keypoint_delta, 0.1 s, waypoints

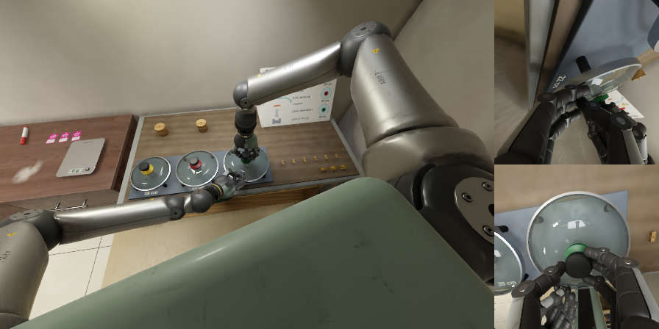R -7 620 418, -1 100 1, 100 1 6, 35, tips 0 -24 144, 23 20 145, 0 29 147, -23 14 143. L -37 658 324, 49 57 65, -51 -42 75, 0, tips 0 9 141, 23 10 139, 0 -5 146, -23 2 144. Base. Camera 736, 0 86 51, 100 0 0

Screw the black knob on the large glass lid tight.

R500500503523501528480501475t500519492i500494498m500481495r500499500 L500502503499502498499502498t500499500i500490506m500503499r500498500 B500500500
